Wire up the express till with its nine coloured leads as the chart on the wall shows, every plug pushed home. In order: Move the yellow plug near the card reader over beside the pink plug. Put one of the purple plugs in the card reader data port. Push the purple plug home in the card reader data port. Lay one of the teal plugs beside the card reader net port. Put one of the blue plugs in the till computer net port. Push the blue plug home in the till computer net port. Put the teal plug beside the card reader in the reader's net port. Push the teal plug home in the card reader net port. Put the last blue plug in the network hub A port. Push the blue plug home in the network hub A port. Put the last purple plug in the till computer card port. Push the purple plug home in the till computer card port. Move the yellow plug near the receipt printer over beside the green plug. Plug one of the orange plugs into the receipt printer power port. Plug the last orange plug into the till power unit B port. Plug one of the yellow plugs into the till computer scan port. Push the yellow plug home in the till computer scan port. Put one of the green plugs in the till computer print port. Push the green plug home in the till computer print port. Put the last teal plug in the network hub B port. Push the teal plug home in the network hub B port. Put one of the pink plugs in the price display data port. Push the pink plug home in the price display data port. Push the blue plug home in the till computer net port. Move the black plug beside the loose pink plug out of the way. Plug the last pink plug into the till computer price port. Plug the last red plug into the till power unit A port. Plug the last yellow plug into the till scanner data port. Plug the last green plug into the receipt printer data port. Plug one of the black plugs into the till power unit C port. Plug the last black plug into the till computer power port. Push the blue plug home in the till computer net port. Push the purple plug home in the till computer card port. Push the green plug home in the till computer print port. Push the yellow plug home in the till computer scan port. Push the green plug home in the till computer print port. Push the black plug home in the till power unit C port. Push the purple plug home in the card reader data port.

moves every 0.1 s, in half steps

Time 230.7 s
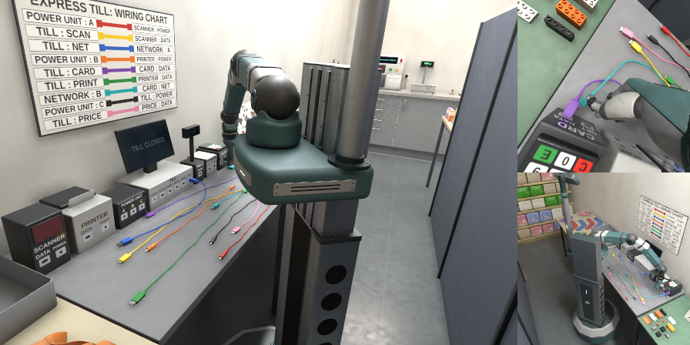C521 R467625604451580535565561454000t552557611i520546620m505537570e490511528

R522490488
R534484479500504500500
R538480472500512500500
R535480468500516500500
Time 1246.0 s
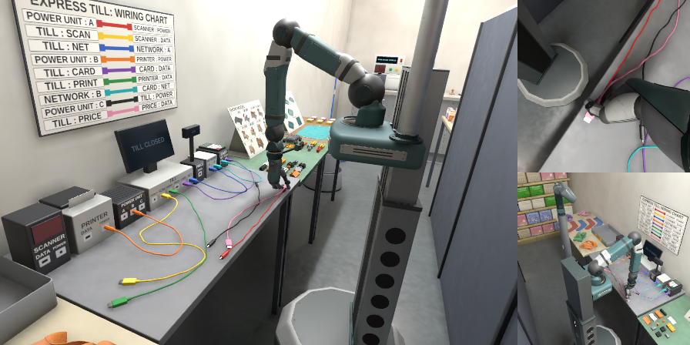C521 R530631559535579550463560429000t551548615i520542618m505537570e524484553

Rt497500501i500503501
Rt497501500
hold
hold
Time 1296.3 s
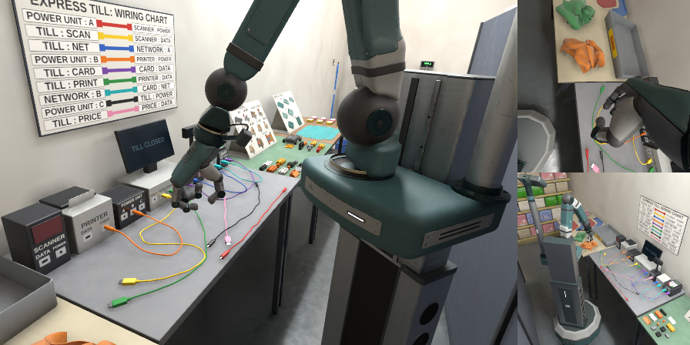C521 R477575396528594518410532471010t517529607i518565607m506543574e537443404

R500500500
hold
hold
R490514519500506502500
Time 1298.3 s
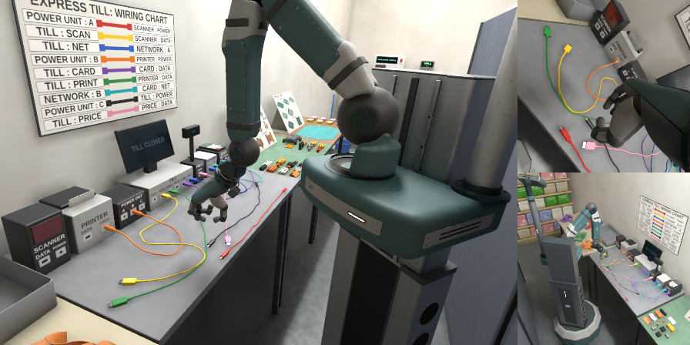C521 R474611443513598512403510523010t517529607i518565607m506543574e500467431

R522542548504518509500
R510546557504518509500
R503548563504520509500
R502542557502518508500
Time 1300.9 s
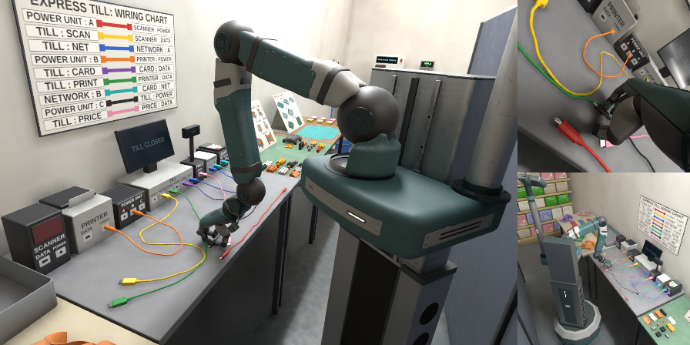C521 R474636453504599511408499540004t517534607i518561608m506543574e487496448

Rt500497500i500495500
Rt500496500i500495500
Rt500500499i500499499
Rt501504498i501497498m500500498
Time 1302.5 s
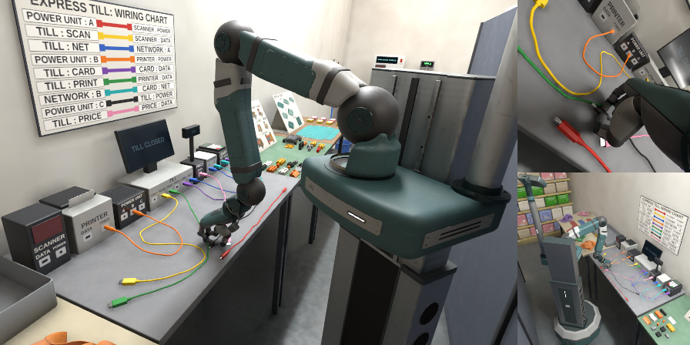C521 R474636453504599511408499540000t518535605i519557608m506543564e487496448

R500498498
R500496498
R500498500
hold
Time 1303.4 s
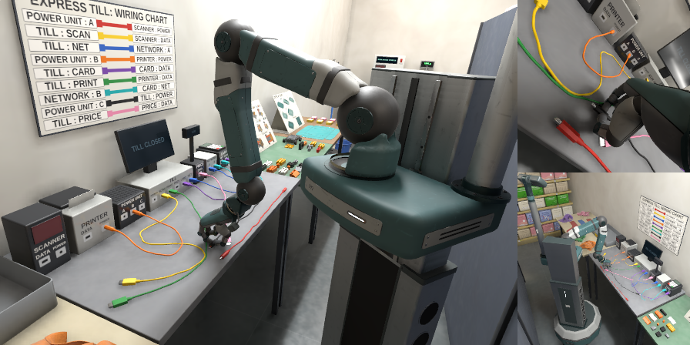C521 R474635453504599511408499540000t518536605i519556607m506544564e487496448

R500490500t504528480i506475479m500500501
R502480500
R502476500i506474479m500501499
R500478500
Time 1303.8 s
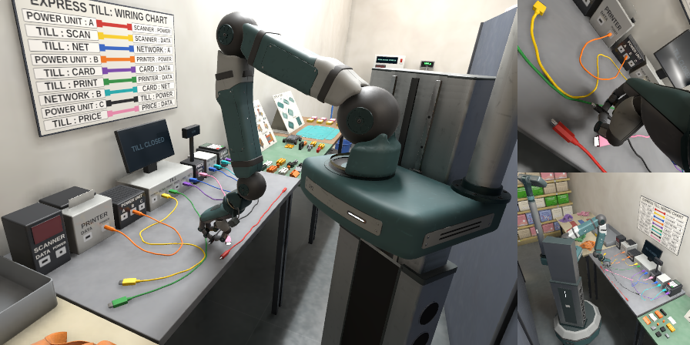C521 R474631453504599511408499540000t518538605i519557608m506545564e489492447

R500486500
hold
hold
hold
R515496511501500498500
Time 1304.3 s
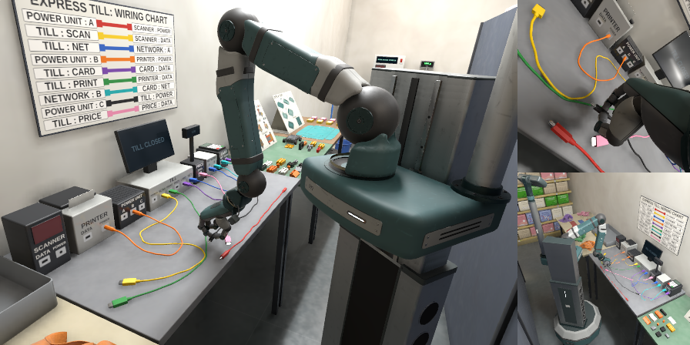C521 R474630453504599511408499540000t518538605i519557608m506545563e489490446

R532490521505502495500
R540488529507504496500
R544490534509504496500
R541494539511502495500
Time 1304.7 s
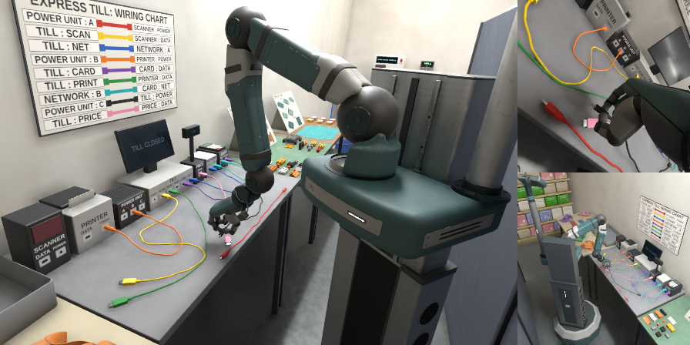C521 R481628458507599514409500542000t518538605i519557608m506545563e494488452

R537496542511502495500
R536502545511502495500
R532504546513500495500
R526508545511500493500
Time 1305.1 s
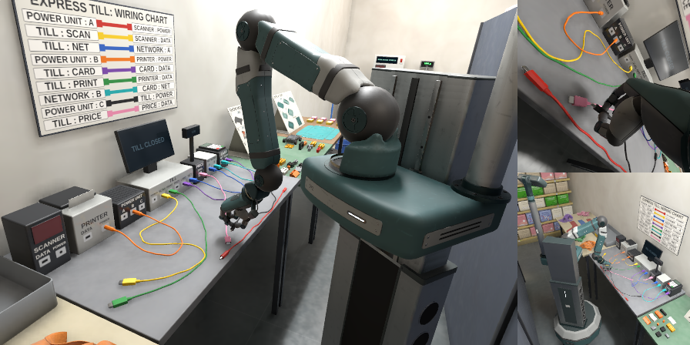C521 R490628468511597524409500542000t518538605i519557608m506545563e499490459

R521512544509502494500
R515514542507504496500
R510514541506504499500
R507514537504504499500
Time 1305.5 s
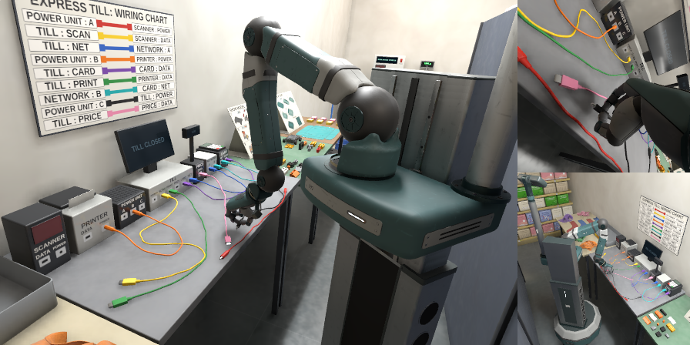C521 R493631477514595528410500544000t518538605i519557608m506545563e503492464

R505514530503502497500
R505508519
hold
R500500500
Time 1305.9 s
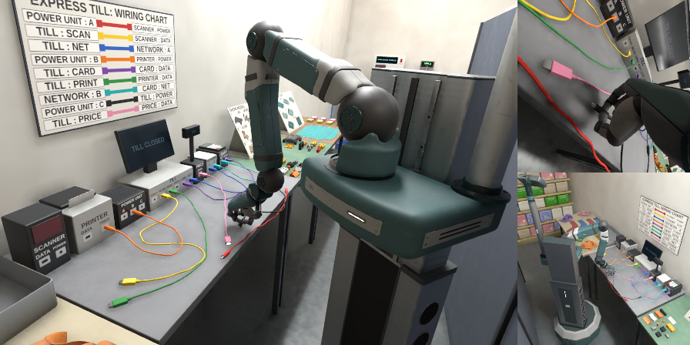C521 R494633482516594529411501545000t518538605i519557608m506545563e505494467

hold
hold
hold
hold
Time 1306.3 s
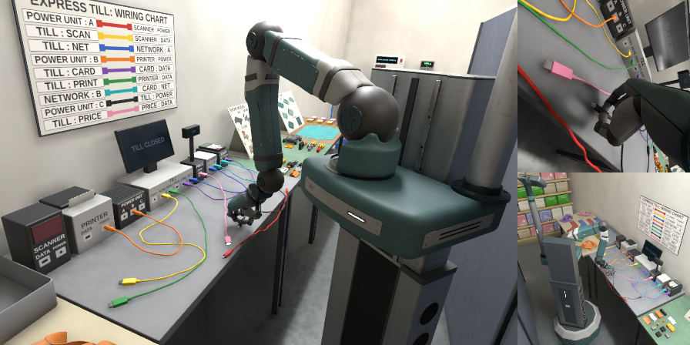C521 R494633481516594530411501545000t518538605i519557608m506545563e505494467

R493500498502498501500t504524482i506475480m500500499
R484500496504494501500t503521485i505477483
R482498492504490499500t503518488i504480486m500500498
R482500492504490499500t502514491i503483489
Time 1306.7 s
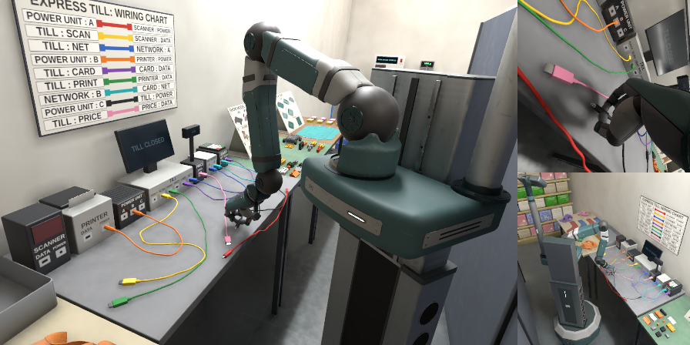C521 R491632481514594532409499541000t518538605i519557608m506545562e503495465

R486502493504492499500t502510494i503487492
R488506495504492499500t501508496i501490494
R493510498t501507497i501491495
R498510499t501506497i502492495m500500501
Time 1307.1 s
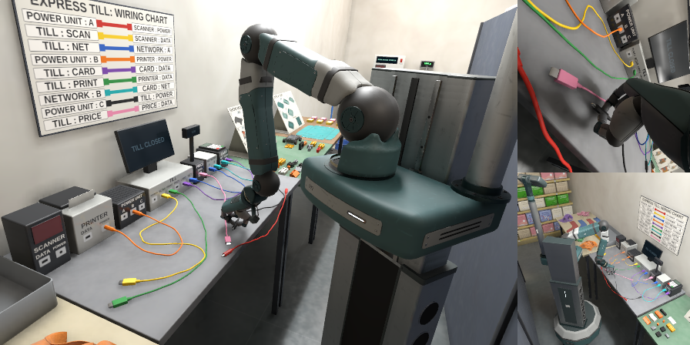C521 R489634480513593535407499537000t518536605i518557608m506545561e501497464

R500510500t501506497i502493496
R500510500
R500508500t501506498
Ri500494497
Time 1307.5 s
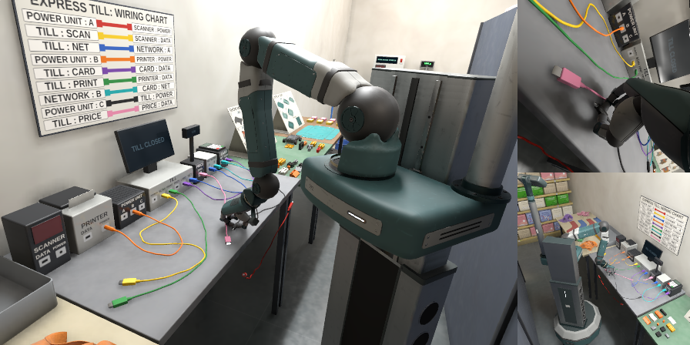C521 R489635480513593535407499537000t518536605i520557608m506545562e501498465

R502504500t501506498
hold
hold
hold
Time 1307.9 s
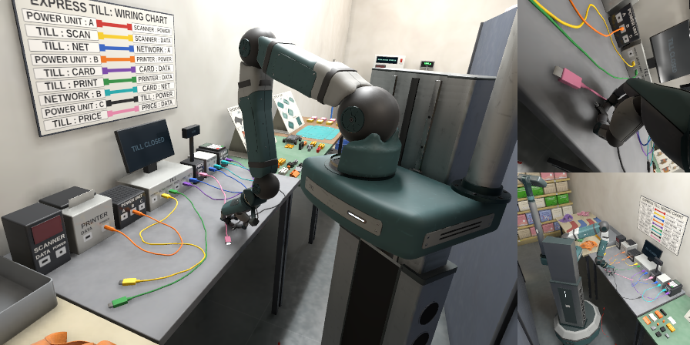C521 R489635480513593535407499537001t518535606i519557608m506545562e500498465

hold
hold
hold
hold
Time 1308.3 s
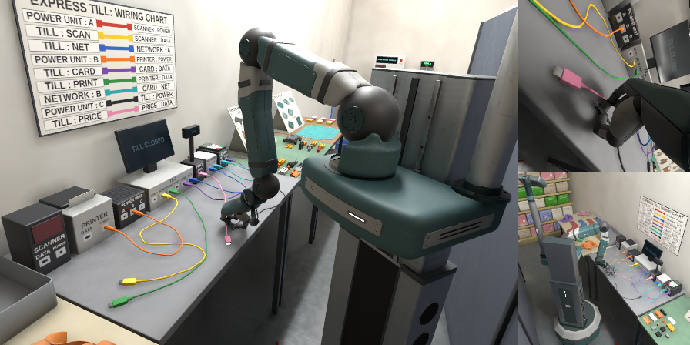C521 R489635480513593535407499537001t518535606i519557608m506545562e500498465

hold
hold
hold
hold
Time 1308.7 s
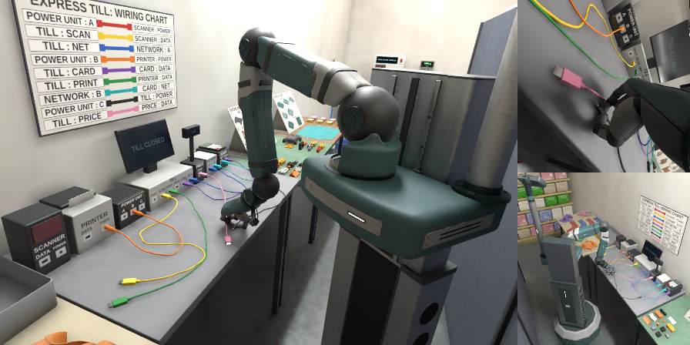C521 R489635480513593535407499537001t518535606i519557608m506545562e500498465

hold
hold
Rt501505498i501495498
Rt500502499i500498499
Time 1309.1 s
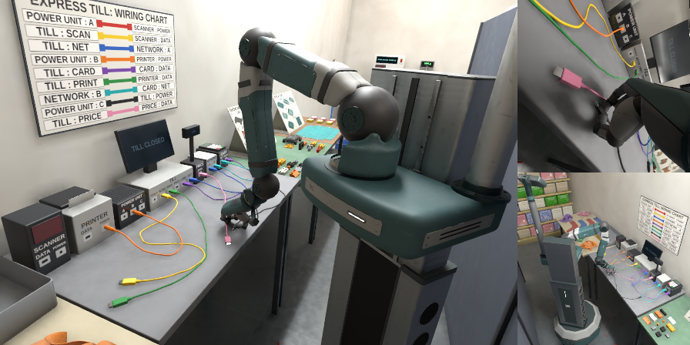C521 R489635480513593535407499537001t518535606i519557608m506545562e500498465

R502502501t500499500i500501500
Rt500497500i500503500
Rt500495501i499505500
hold
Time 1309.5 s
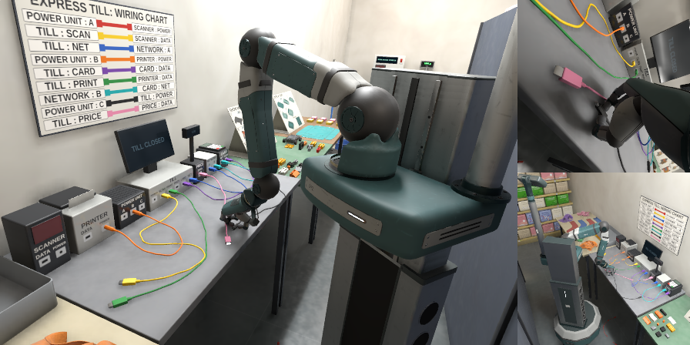C521 R489635480513593535407499537006t518532606i518560607m506545562e500498465

Rt500497500
Rt500498500i500502501
Ri500502501
Rt500501500
hold
Ri499502501
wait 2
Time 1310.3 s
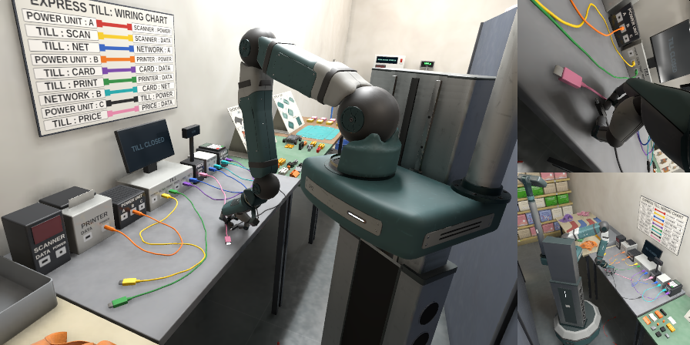C521 R489635480513593535407499537008t518531606i518562607m506545562e501498465

hold
hold
R497490497
R496476493498500500500
R497464486498500500500i500501500m500499504
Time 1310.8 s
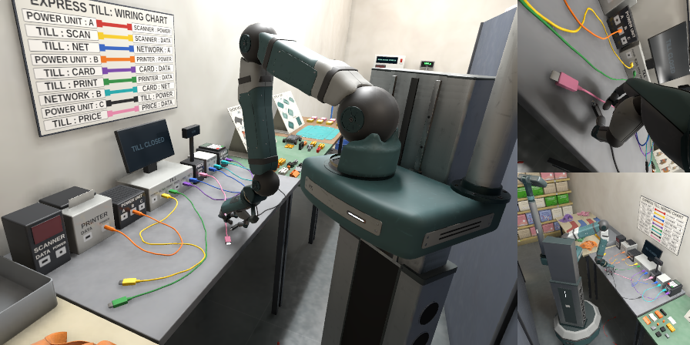C521 R489632479513593534407499537009t518531606i518564608m506545562e501496464

R493454481497498503500m500499506
R490444476497498503500
R489438472497498503500m500500506
R492446475497498503500m500500506
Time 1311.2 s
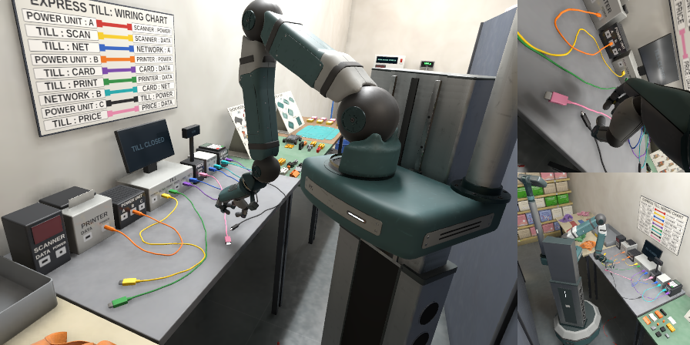C521 R486620473510594533406498535008t518531606i518564608m506544570e502484457

R493460481
R496478491499500502500
Rm500500502
R498500500500500500500
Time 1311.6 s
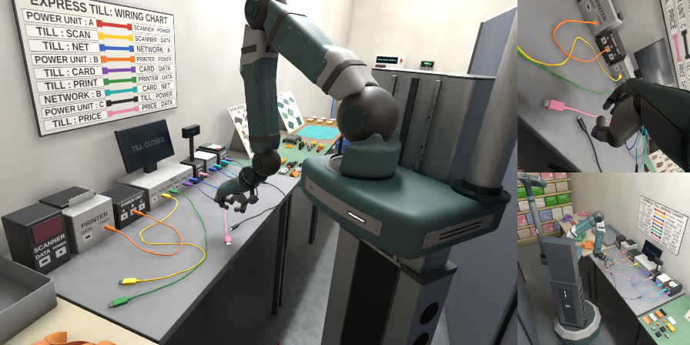C521 R486616472509594532406497535008t518531606i518564608m506544574e504478453

hold
R500500500498502499500
R502496500489508499500
R502492501481516499500
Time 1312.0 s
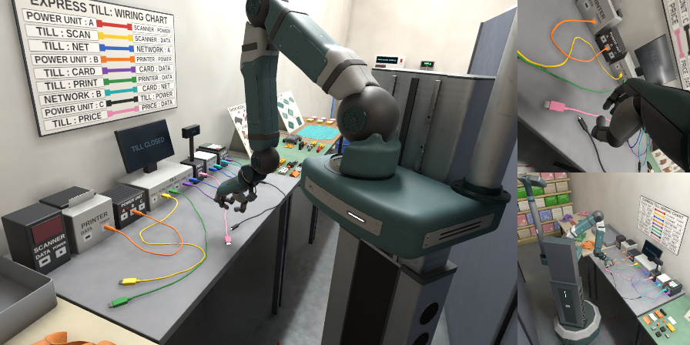C521 R486616471511596527408500539008t518531606i518564608m506544574e504477453

R504488501468530498500
R508486500460542496500
R510490500457550494500
R511494501457554492500
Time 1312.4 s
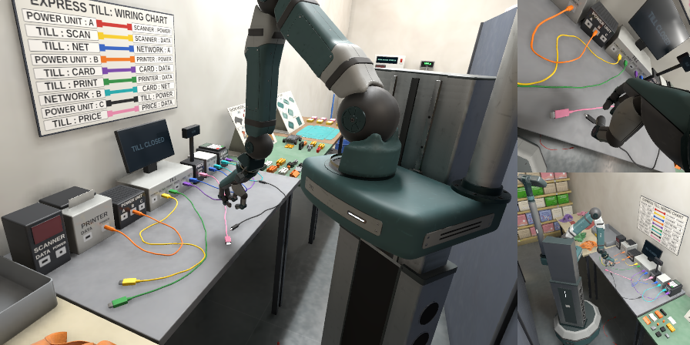C521 R488614470517598493425517564008t518531606i518564608m506544574e510470451

R511498501459556492500
R510502500460556489500
R512510499464556486500
R512516499467554485500
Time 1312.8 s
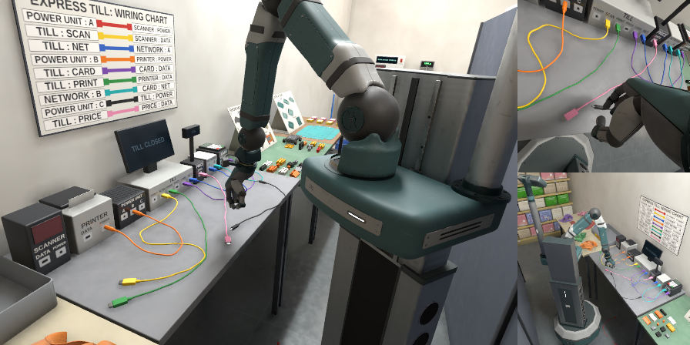C521 R490614468514590459458543580008t518531606i518564608m506544574e512469452

R512522499471552484500
R510526500476548485500
R508524498483538488500
R508518498487526491500
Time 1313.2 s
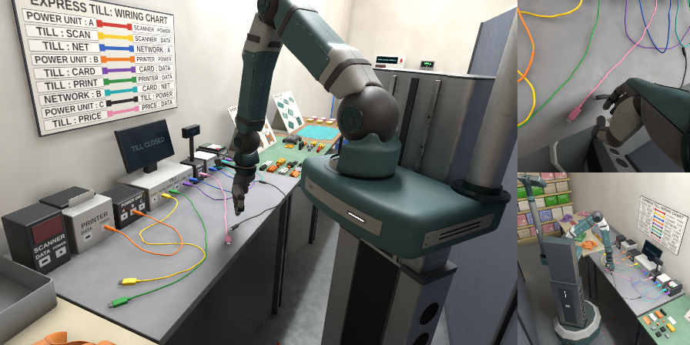C521 R491619467506581442489559580008t518531606i518564608m506544574e511474457

R504508499492514494500
hold
R500500500
hold
Rt504498508i503493502m499493496
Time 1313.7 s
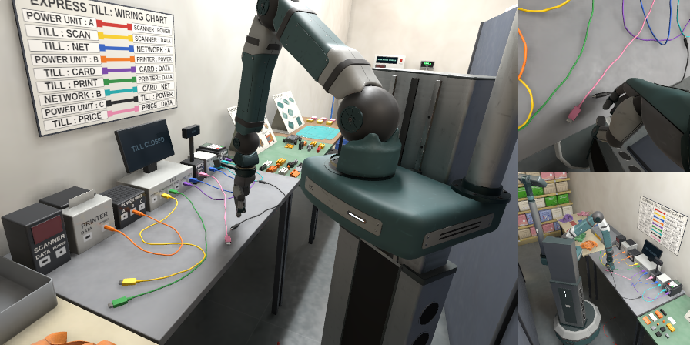C521 R492620467505580440493561579008t518531606i518564608m506544574e510476458

Rt513515508i503488503
Rt513521503i503488502
Rt512525499i501487501
Rt509517498i499487500
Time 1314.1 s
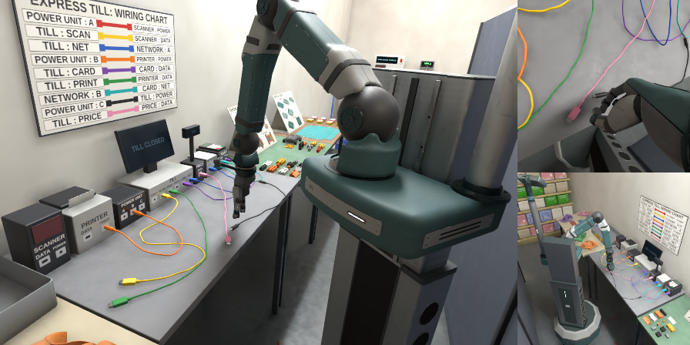C521 R492620467506580440493561579000t531546613i521553612m505537570e510476458

Rt508510500i499487500
Rt506505501i499490500
Rt505500502i500496503
Rt505498502i500501505
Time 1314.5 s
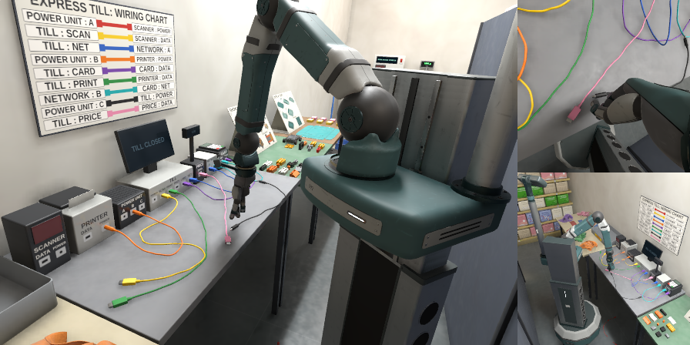C521 R492620467506580440493561579000t539555614i520540613m505537570e510476458

Rt505498502i500504506
Rt505498501i500504504
Rt505499500i500503502
Rt505499499
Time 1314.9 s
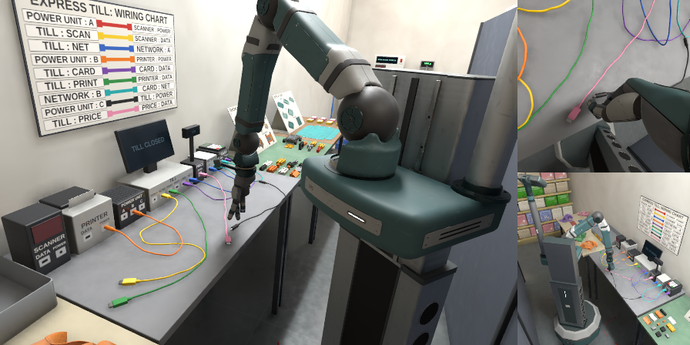C521 R492620467506580440493560579000t545553616i520545619m505537570e510476458

Rt493500501
Rt503500499
Rt506500498
Rt507500498
